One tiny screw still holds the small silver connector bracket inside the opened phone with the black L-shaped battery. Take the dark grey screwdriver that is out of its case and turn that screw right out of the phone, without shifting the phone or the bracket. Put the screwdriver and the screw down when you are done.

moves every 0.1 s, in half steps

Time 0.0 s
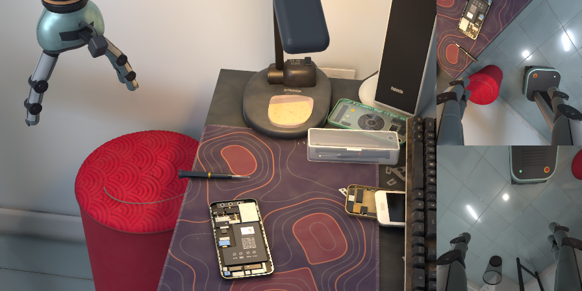C540 R325668341500600500581500558126t500425646i512574647m488574647e280626404 L450651458500600500419500442126t500575645i512426647m488426647e437555527

R498498501 L497496502
R498504501 L497502502e500506500
R498516501e500518500 L497514502e498520501
R496532500e499532498 L498530501e497540504
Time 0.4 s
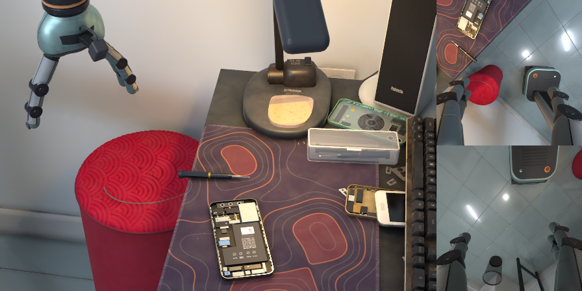C540 R326671341500600500581500558126t500425646i512574647m488574647e280628404 L450653458500600500419500442126t500575645i512426647m488426647e437556527

R497546502e498542501 L498544501e481588515
R498554501e498544501 L497552499e471614521
R498550501e500544500 L496550500e480592514
R497542499e500544500 L497542502e495556503
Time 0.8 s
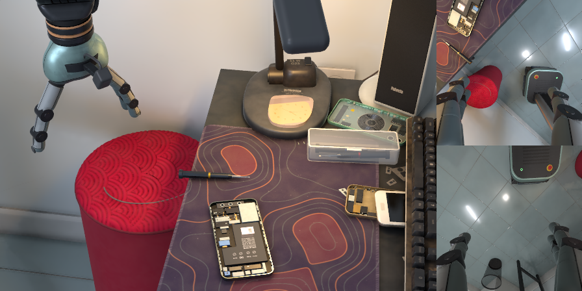C540 R325682341500600500581500558126t500425646i512574647m488574647e280637404 L450664458500600500419500442126t500575645i512426647m488426647e433575530

R497538499e499542498 L498536501e502538499
R497542499e500542500 L497538499e500544500
R498538501e502542499 L498536501e503534498
R498528501e503542496 L498528501e528474480
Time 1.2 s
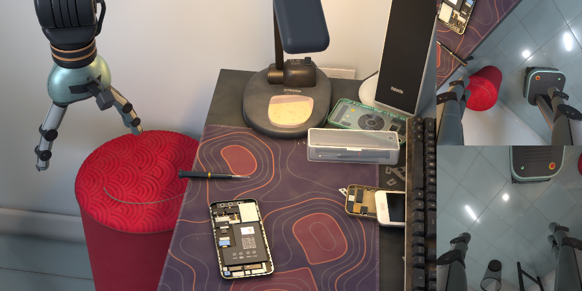C540 R325689341500600500581500558126t500425646i512574647m488574647e280646404 L450672458500600500419500442126t500575645i512426647m488426647e433583530

Le528456477
hold
hold
hold
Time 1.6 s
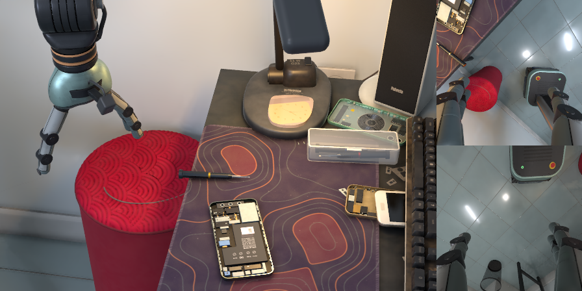C540 R325691341500600500581500558126t500425646i512574647m488574647e280649404 L450673458500600500419500442126t500575645i512426647m488426647e437577527

hold
L513508499496508497500t500496500i500504500m500504500
L527520494495518496500t500488500i500512500m500512500
L526530490494530497500t500488500i500512500m500512500
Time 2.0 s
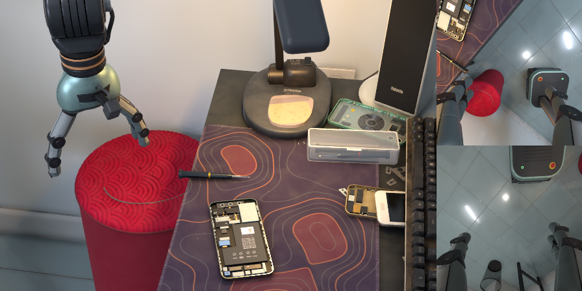C540 R325691341500600500581500558126t500425646i512574647m488574647e280649404 L454676457501600498414500449117t500568646i512434647m488434647e433587530

L518534487497540499500t500490500i500511500m500511500
L516534488500550500500t500493500i500511500m500511500
L516532491502562503500t500494500i500511500m500511500
L525526504505572504500t500494500i500511500m500511500
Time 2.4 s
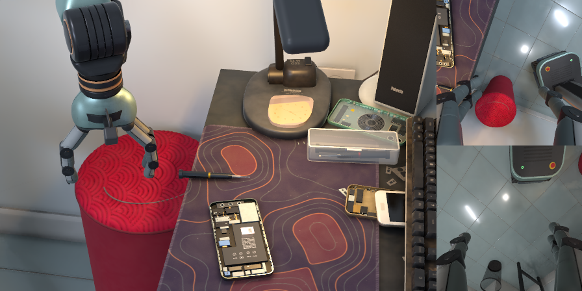C540 R325691341500600500581500558126t500425646i512574647m488574647e280649404 L457683455498600497402498480097t500559646i512445647m488445647e424610527

L539518520505578502500t500494500i500511500m500511500
L553508532504580500500t500493500i500511500m500511500
L565500542503580498500t500492500i500511500m500511500
L572494542501578497500t500491500i500512500m500512500
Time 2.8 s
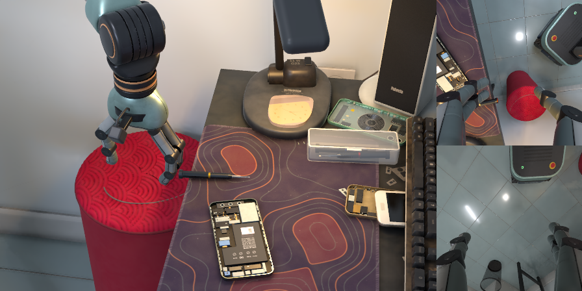C540 R325691341500600500581500558126t500425646i512574647m488574647e280649404 L468686460497600502406497535076t500551646i512458647m488458647e425612523

L575492540500576496500t500491500i500512500m500512500
L576494537497574495500t500491500i500512500m500512500
L569498532495572496500t500492500i500512500m500512500
L557504528496572497500t500489500i500511500m500511500
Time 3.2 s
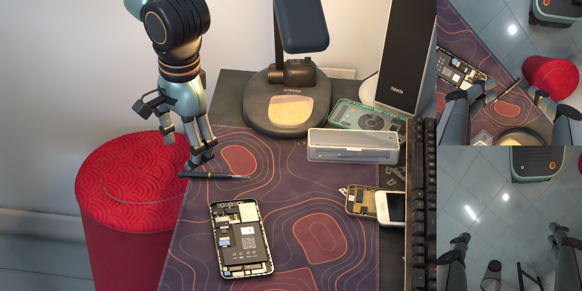C540 R326691341500600500581500558126t500425646i512574647m488574647e280649404 L486685469500600500443500582049t500540646i512473647m488473647e428609522

L544514521496574497500t500488500i500506500m500506500
L531522519497574499500t500488500i500504500m500504500
L519524517499570498500t500491499
L506522515502560499500t500494498i500506498m500506498
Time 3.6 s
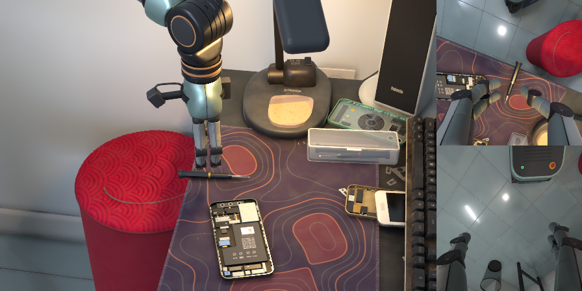C540 R326691341500600500581500558126t500425646i512574647m488574647e280649404 L492690473500600498490502599031t500527646i512479647m488479647e428612518

L501518513503548498500t500496500i500501500m500501500
L497514511502530499500t500496499i500503499m500503499
L497514506502514499500t500491497i500506498m500506498
L497514502t500498500i500498500m500498500
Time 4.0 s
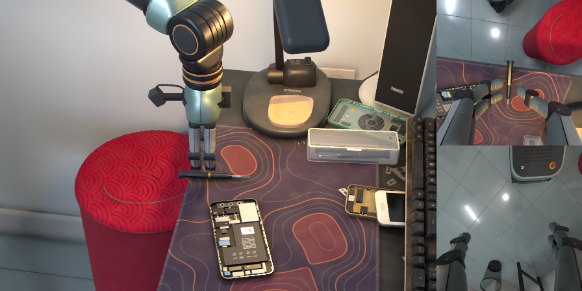C540 R325691341500600500581500558126t500425646i512574647m488574647e280649404 L492694474500600500509500600019t500520644i512483645m488483645e427614517

L497510499i500497501m500497501
L498504501500500500500
L498500501
hold
hold
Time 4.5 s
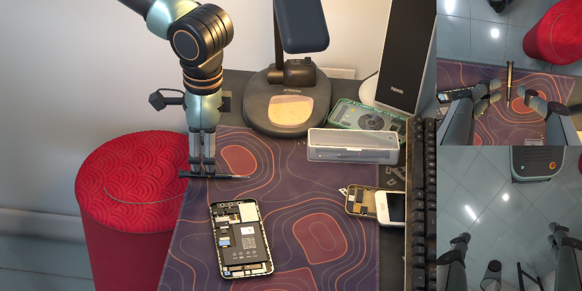C540 R325691341500600500581500558126t500425646i512574647m488574647e280649404 L492695474500600500509500600025t500522645i512480647m488480647e427616516

hold
hold
hold
L496496500
L496494500
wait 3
L497500502
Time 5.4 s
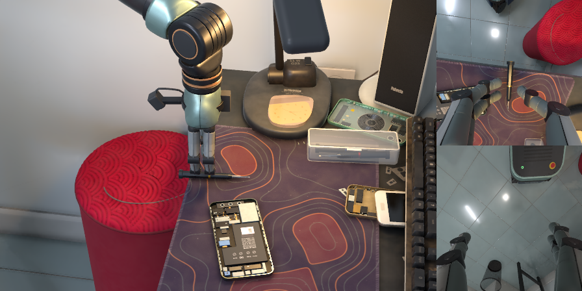C540 R325691341500600500581500558126t500425646i512574647m488574647e280649404 L492695474500600500509500600025t500522645i512479647m488479647e427615516

L494502501
L491506500
L491506500
L491508500
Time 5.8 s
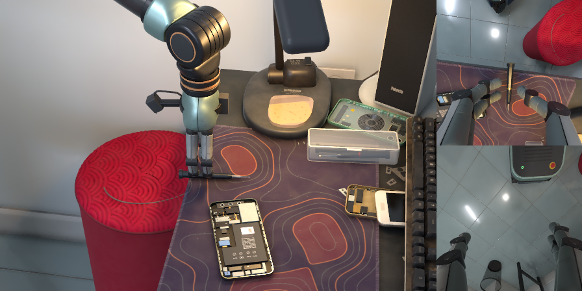C540 R325691341500600500581500558126t500425646i512574647m488574647e280649404 L491696474500600500509500600025t500522645i512479647m488479647e426616516

L494508501
L497510502
L498508501
L497506499
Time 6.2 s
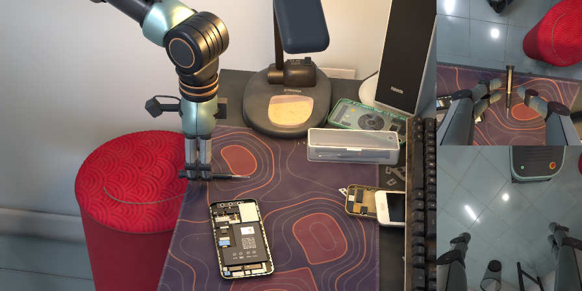C540 R325691341500600500581500558126t500425646i512574647m488574647e280649404 L490699475500600500509500600025t500522645i512479647m488479647e426617515

L497504499
L498504501
L498504501
L497504499
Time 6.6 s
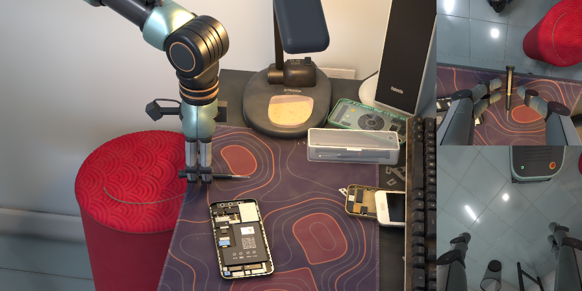C540 R325691341500600500581500558126t500425646i512574647m488574647e280649404 L491700475500600500508500600025t500522645i512479647m488479647e425618514

L497504499
L498504501
L498504501
L498504501
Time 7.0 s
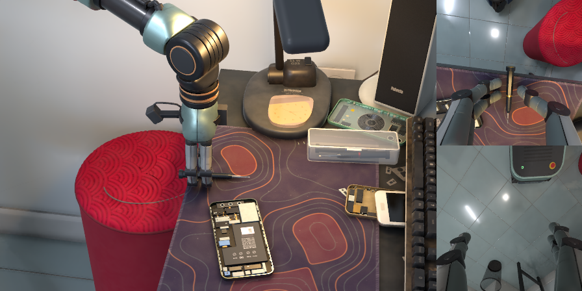C540 R325691341500600500581500558126t500425646i512574647m488574647e280649404 L491702474500600500509500600025t500522645i512480647m488480647e425619513

L498504501
L498496501
hold
L498498501
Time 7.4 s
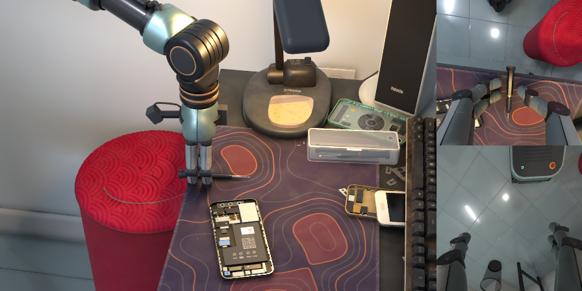C540 R325691341500600500581500558126t500425646i512574647m488574647e280649404 L491702474500600500509500600025t500522645i512479647m488479647e425619513

hold
hold
hold
L498496501t500492500i500505500m500505500
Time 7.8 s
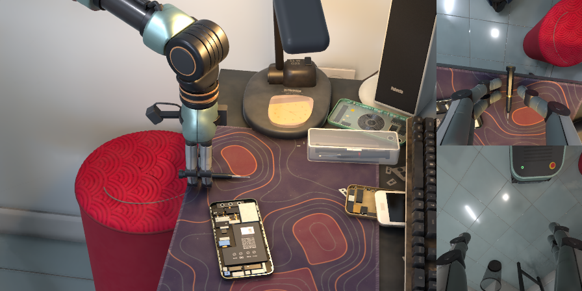C540 R325691341500600500581500558126t500425646i512574647m488574647e280649404 L491702474500600500509500600025t500522645i512479647m488480647e425619513

Lt500490500
Lt500496500i500505500m500505500
Lt500496500i500505500m500505500
Li500505500m500505500
